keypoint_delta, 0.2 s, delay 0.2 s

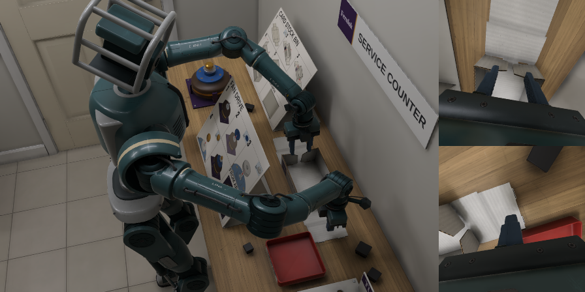R 276 1242 786, 1 100 -1, 8 -1 -100, 0. L 218 1220 1086, 2 100 -6, 98 -1 20, 49. Base. Camera 2153, -4 74 67, 100 5 0

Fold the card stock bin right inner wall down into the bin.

R507511471497501501504500493 L501514500501500502492498500 B500500500
